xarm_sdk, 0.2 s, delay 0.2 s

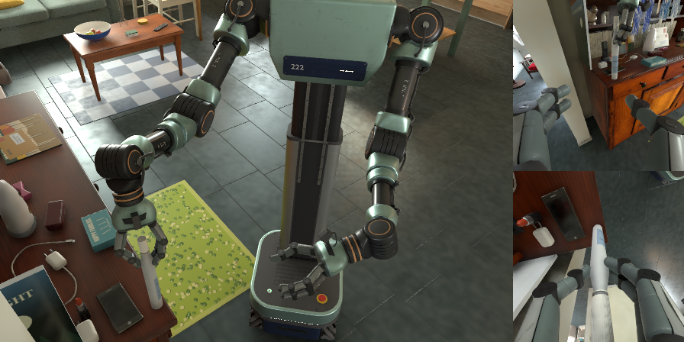R 695 -342 1146, 26 16 -95, -56 83 -1, 17, tips 0 -18 145, 12 16 147, -12 17 146. L 661 -45 1116, 36 -89 -27, -93 -33 -14, 79, tips 0 48 146, 12 -48 147, -12 -48 147. Camera 1213 -17 1889, -75 -12 -65, -16 99 1
right.set_servo_cartesian([695.1, -342.2, 1145.7, -179.4, 17.7, -145.9])
right.set_gripper_position(116)
right.move_thumb(0.0, -18.0, 144.7)
right.move_index(11.5, 15.7, 146.6)
right.move_middle(-11.5, 16.9, 146.5)
left.set_servo_cartesian([661.0, -44.7, 1115.6, -152.3, -72.5, -96.9])
left.set_gripper_position(534)
left.move_thumb(0.0, 48.5, 145.9)
left.move_index(11.5, -47.7, 146.5)
left.move_middle(-11.5, -47.9, 146.7)

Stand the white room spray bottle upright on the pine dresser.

right.set_servo_cartesian([695.1, -342.0, 1137.3, -180.3, 17.3, -146.2])
right.set_gripper_position(15)
right.move_thumb(0.0, 9.4, 131.0)
right.move_index(11.5, -6.2, 136.7)
right.move_middle(-11.5, -6.0, 136.6)
left.set_servo_cartesian([660.9, -44.8, 1115.6, -152.3, -72.5, -96.9])
left.set_gripper_position(536)
left.move_thumb(0.0, 48.7, 145.9)
left.move_index(11.5, -47.3, 146.4)
left.move_middle(-11.5, -48.3, 146.7)
